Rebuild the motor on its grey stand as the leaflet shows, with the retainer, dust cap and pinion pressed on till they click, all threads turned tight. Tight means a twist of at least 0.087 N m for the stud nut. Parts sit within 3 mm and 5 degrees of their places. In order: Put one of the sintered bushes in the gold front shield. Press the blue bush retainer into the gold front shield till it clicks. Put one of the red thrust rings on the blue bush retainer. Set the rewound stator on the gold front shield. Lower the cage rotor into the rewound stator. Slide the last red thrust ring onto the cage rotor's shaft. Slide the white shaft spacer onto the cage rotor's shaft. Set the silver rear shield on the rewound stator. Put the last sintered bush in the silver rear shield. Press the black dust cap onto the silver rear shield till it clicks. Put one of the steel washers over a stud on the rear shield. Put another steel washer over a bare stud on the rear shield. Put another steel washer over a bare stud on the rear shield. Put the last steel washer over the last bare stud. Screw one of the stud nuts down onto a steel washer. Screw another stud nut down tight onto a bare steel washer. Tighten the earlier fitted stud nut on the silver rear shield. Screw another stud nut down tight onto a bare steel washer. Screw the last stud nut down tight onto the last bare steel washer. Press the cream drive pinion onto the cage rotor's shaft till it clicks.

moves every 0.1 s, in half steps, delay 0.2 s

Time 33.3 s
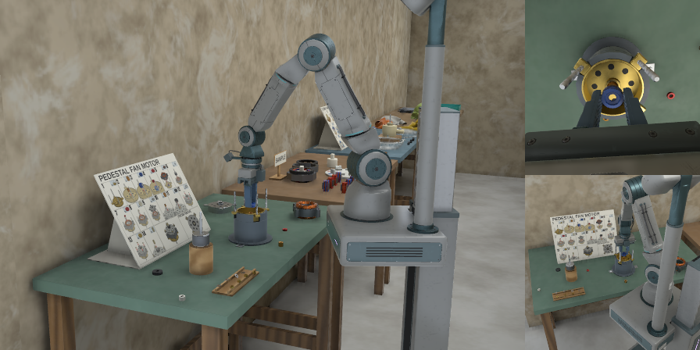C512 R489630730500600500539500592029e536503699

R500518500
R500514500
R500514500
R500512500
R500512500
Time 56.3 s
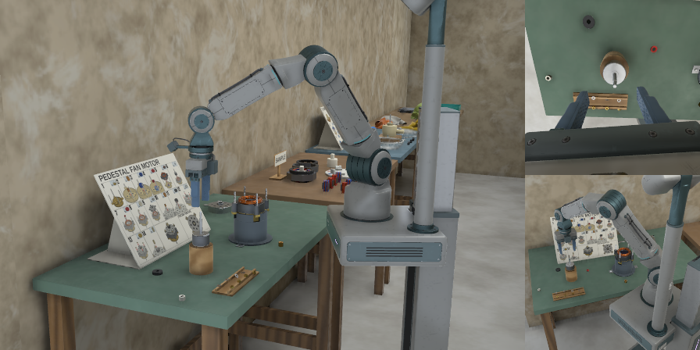C512 R455609655500600500527500596051e533512668

R501560502
R500558500500500500500
R501548502
R500536500
R500520500
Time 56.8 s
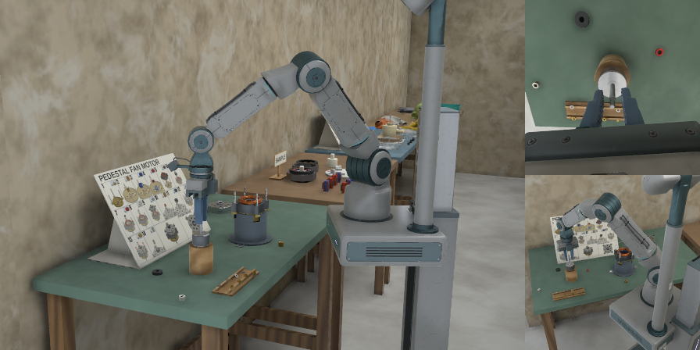C512 R455624656500600500527500596024e528517665

hold
hold
hold
hold
R500500500500500500476
hold
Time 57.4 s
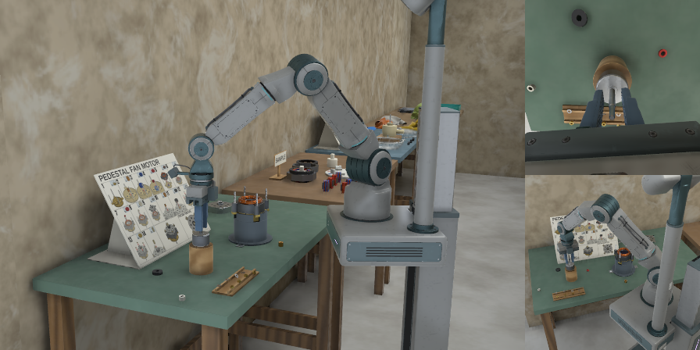C512 R455627656500600500527500596024e527518665

hold
hold
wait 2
R500480500
R500456500e518486503
R500428500e528476508
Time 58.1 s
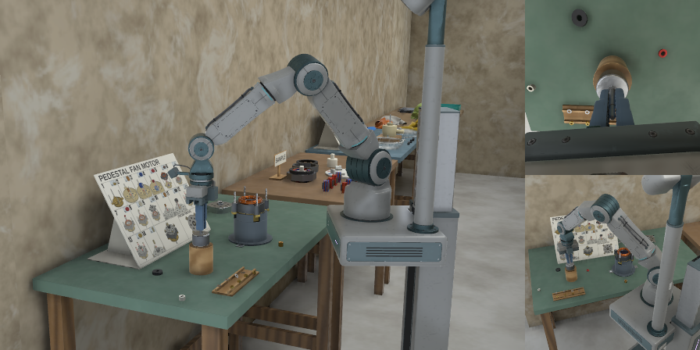C512 R455626656500600500527500596008e528517665

R500410500e530472514
R498400501
R502402506
R512408523
R521416546500502500500
